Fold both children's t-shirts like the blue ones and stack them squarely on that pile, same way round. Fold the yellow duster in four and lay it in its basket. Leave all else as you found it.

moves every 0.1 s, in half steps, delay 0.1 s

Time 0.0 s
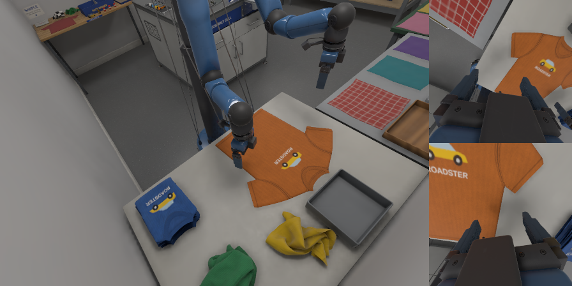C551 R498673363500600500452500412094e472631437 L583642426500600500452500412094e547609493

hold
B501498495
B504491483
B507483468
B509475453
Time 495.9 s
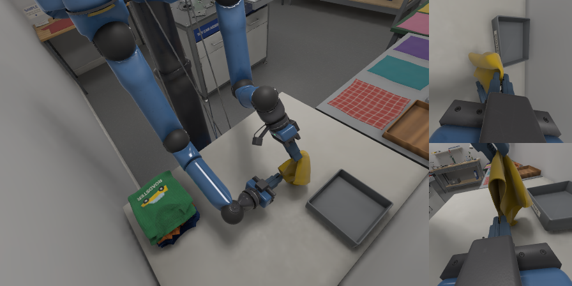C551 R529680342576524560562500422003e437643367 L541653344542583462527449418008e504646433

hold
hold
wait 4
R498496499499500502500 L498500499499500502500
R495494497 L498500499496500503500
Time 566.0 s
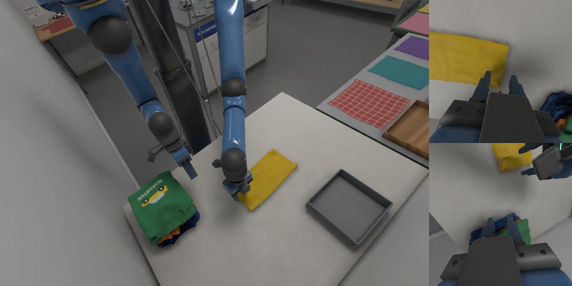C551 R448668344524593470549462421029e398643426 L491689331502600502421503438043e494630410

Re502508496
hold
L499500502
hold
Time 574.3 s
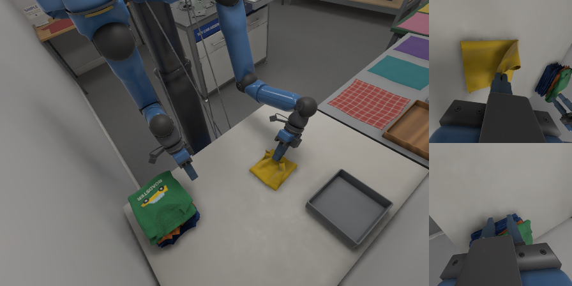C551 R448670344524593470549462422029e398647425 L530686365455582465433443452003e509650449

L523530521495500506500
L520528517495500506500
L515522515
L511516510498500504500
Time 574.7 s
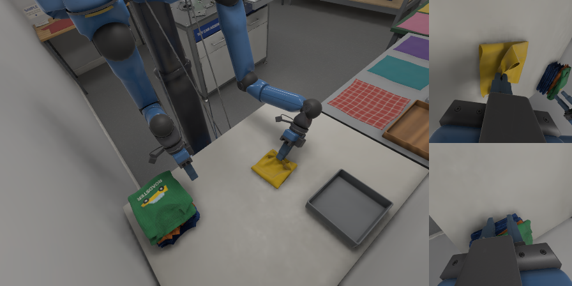C551 R448670344524593470549462422029e398647425 L535692369450578461437437455003e510650451

L504508505
hold
hold
L504500502496500503500
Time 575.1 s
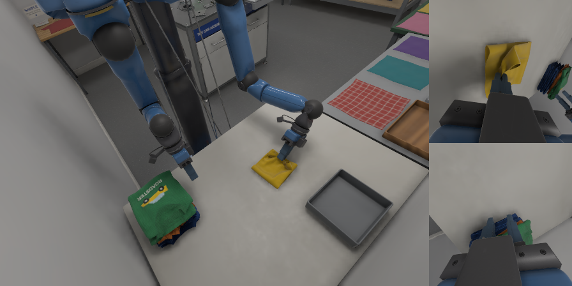C551 R448670344524593470549462422029e398647425 L536694370449577461438436455003e511650452

L506500505495500506500
L508500506495498506500
L507500504493498505500
L506500505492500507500
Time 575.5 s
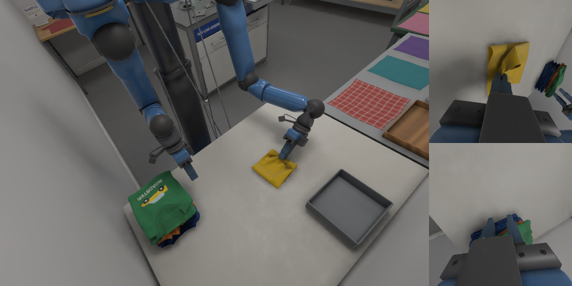C551 R448670344524593470549462422029e398647425 L537694371447573458440432457003e511650452

L506500505494500508500
hold
hold
hold
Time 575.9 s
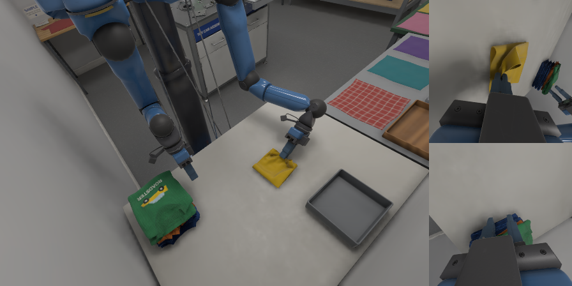C551 R448670344524593470549462422029e398647425 L538694372444570455443428459003e512650452

L498498499500502500510
L496496498500502500512
L496494498
L496494498500500500519
L496496498
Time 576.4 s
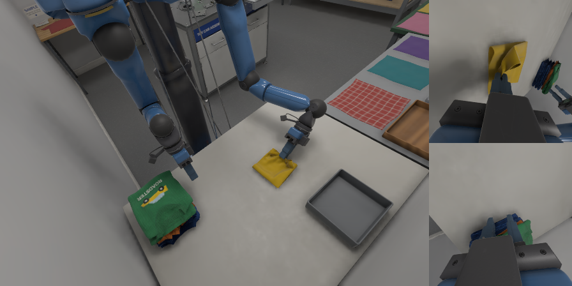C551 R448670344524593470549462422029e398647425 L538694372444570456443428460006e512650452

L496496498
hold
hold
hold
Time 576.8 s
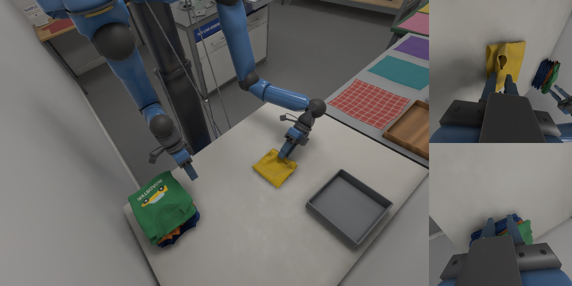C551 R448670344524593470549462422029e398647425 L537693371444570456443428460022e512650452

L506496505
L513490509500500500503
L518486514
L519484515504500497507
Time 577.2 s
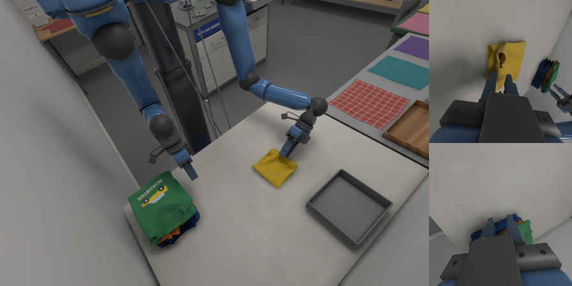C551 R448670344524593470549462422029e398647425 L539691373444570456443428460022e513650452

L519480516511500488500
L518476514516500481504
L511478510518500478500
L504480505518500478503
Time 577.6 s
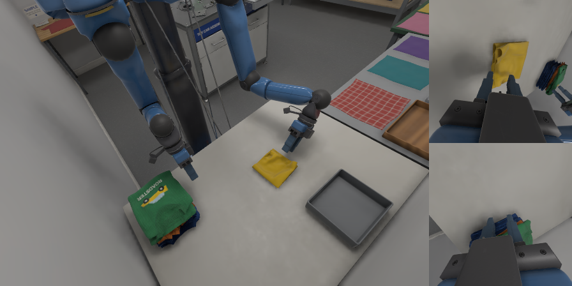C551 R448670344524593470549462422029e398647425 L543687376452579462436438454033e513650452

L500482500518500478500
L500484500518500478504
L500488500518500478500
L498490499518500478503
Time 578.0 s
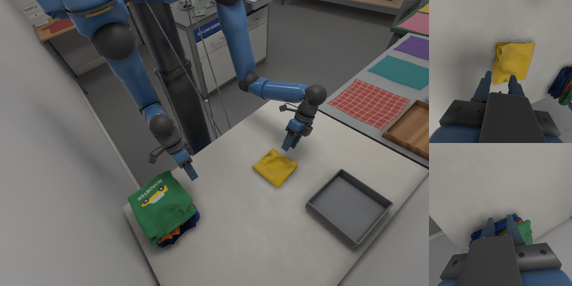C551 R448670344524593470549462422029e398647425 L543683376467591474427458447040e512650450

L498494499518500478500
L496496498518500478500
L496498495517500480500
L494498495516502481503
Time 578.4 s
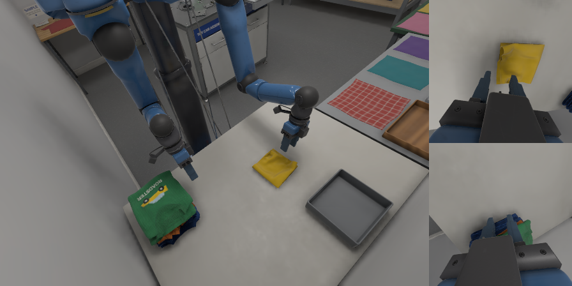C551 R448670344524593470549462422029e398647425 L543682376484598487421479442043e510649447

L493500496515500485500
L495500497510500489500
hold
L500498500501500498500
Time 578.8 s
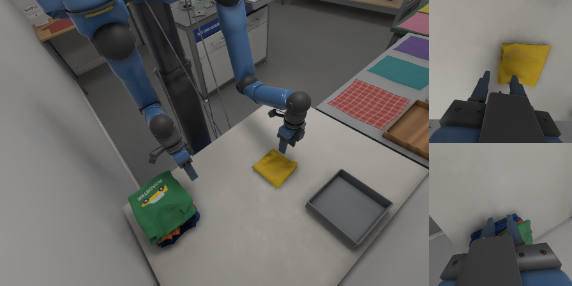C551 R448670344524593470549462421029e398647425 L542682375494600496419492441046e509649444

hold
L500500500
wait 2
L498506499
L496514495500500500497
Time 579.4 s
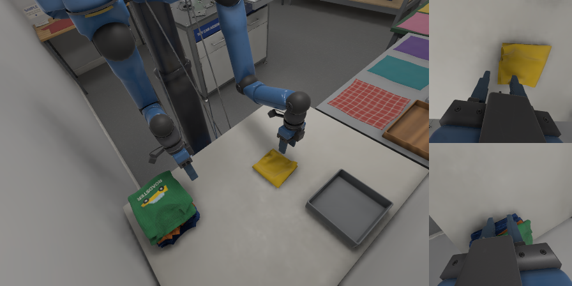C551 R448670344524593470549462422029e398647425 L542682375494600496420493441046e509649444

L495522493
L495530493
L495534493499500502500
L497534494
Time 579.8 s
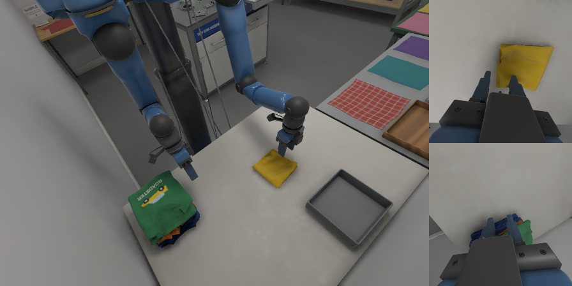C551 R448670344524593470549462422029e398647425 L541687374494600496420493441043e509649444

L497534496
L497532496
L498524499
L498516499
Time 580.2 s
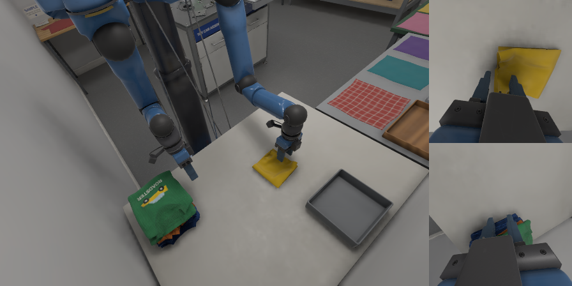C551 R448670344524593470549462422029e398647425 L540695372493600496420492441043e508649445

L500510500
hold
hold
hold
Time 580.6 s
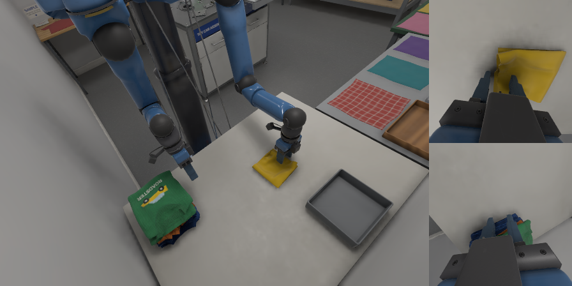C551 R448670344524593470549462422029e398647425 L540697372493600495420492441043e508649446

L500502500
L500510500
L498516499
L498516499
L500514500
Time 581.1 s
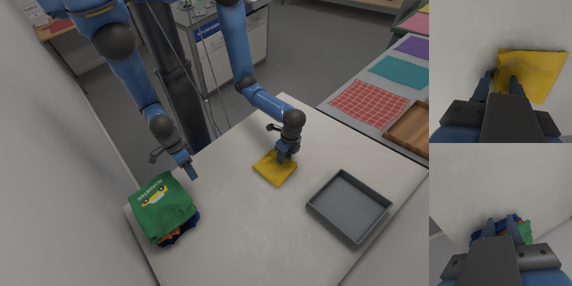C551 R448670344524593470549462422029e398647425 L540699372493600496420492441043e508649446

L500512500
L500508500
hold
L500506500
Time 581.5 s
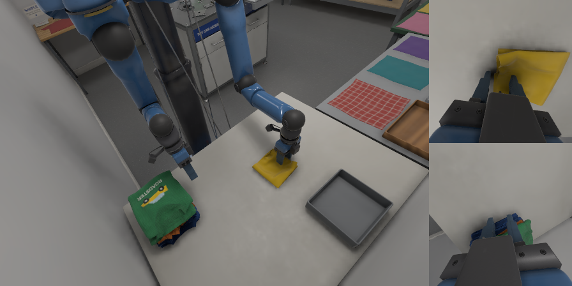C551 R448670344524593470549462422029e398647425 L540699372494600496420493441042e508649445

hold
L498506499499500502493
L496506498
L496506495499500502488
L494506495
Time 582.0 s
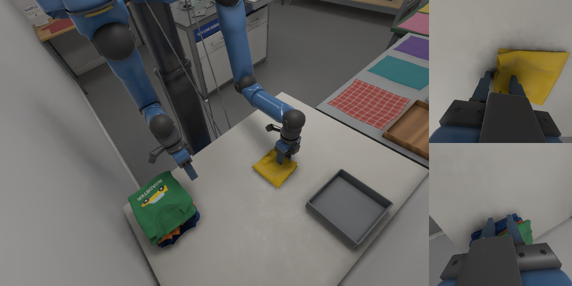C551 R448670344524593470549462422029e398647425 L540699372494600496420493441038e508649446

L494506495500500500492
L494504495
L495504497500502500495
L495506497
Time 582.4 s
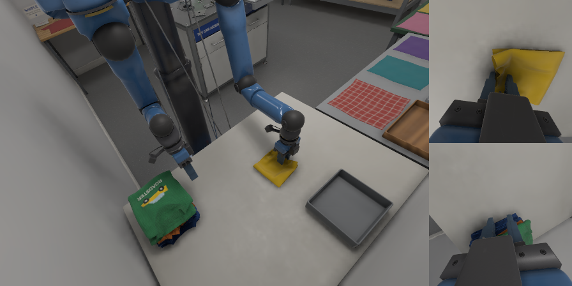C551 R448670344524593470549462422029e398647425 L539699371494600495420492441024e508649445

L495506497500500500493
L493506496
L495506497502500501495
L495506497
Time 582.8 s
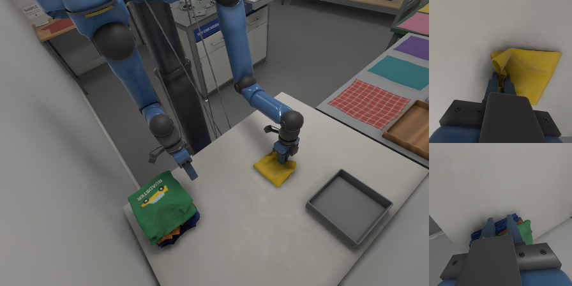C551 R448669344524593470549462422029e398647425 L538699370494600495420492441014e507649445

L495506497500500500495
L495506497
L494506499
hold
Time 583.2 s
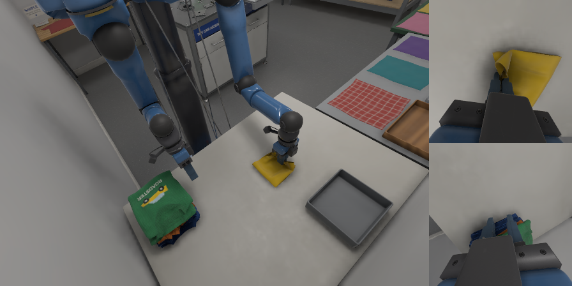C551 R448670344524593470549462422029e398647425 L537699370494600495420492441007e507649445

hold
hold
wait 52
L498496499499500502500
L497490501497500505500
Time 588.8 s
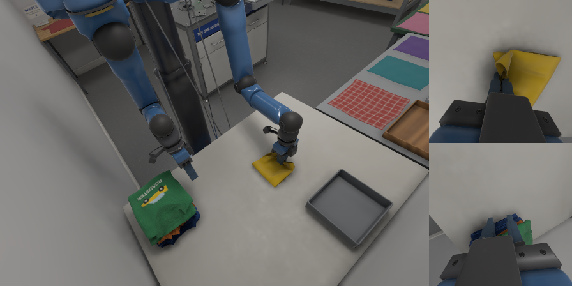C551 R448669344524593470549462422029e398647425 L537699370494600495420492441007e507649445

L496482500496500507500
L496474498495500509500
L497468496494500508500
L496466495491500509500
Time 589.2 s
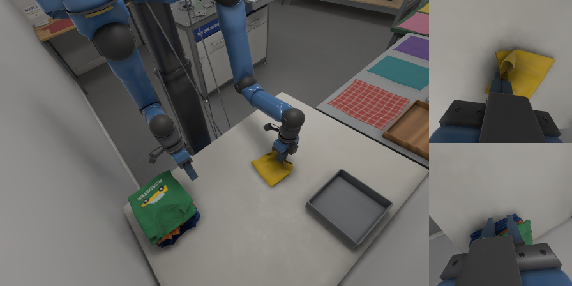C551 R448670344524593470549462421029e398647425 L536695369489599492420487441005e508649445

L495466493489498508500
L495466493487496507500
L495468493489496508500
L495472493489498508500
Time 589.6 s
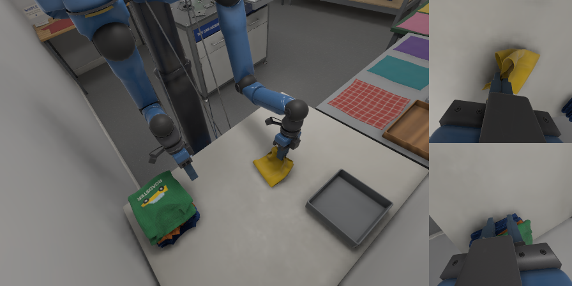C551 R448670344524593470549462422029e398647425 L535687368483597484422477442005e508649446

L497476492491498504500
L498484495494498503500
L497492496
hold
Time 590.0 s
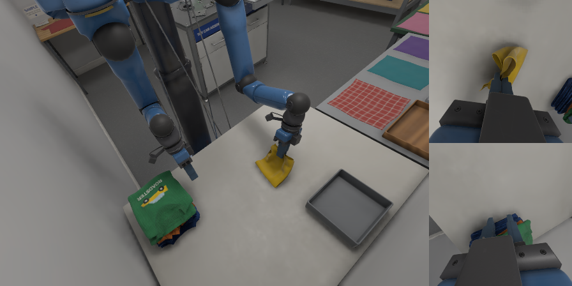C551 R448670344524593470549462422029e398647425 L534682367479595478424470442005e509649446

hold
hold
L499486497497496501500
L499472493494492499500
